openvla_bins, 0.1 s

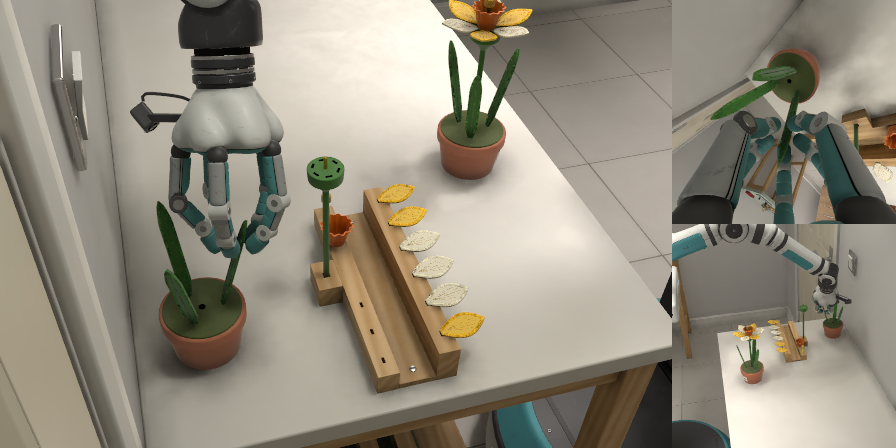R -100 13 803, 4 97 25, 98 -9 19, 23, tips 0 -19 147, 19 -6 147, 12 16 146, -12 16 147, -20 -6 147. Base. Camera 704, 0 -74 -68

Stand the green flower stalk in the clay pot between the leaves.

128 127 128 128 128 128 37 128 128 128 128 128 128 128 128 128 128 128 128 128 128 128 128 128 128
